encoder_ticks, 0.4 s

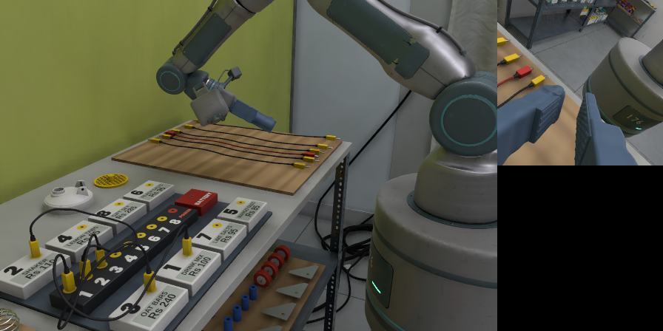R joints 30 50 82 -22 107 -33, 368 -297 981, -88 10 -46, -1 97 23, 18. Torso joints 164. Base. Camera 395 750 1283, 2 -93 -36, -100 -2 0
2390,2616,2986,1802,3262,1674,18,164,0,0,2048

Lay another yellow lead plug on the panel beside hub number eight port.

2450,2692,2969,1792,3262,1795,18,164,0,0,2048
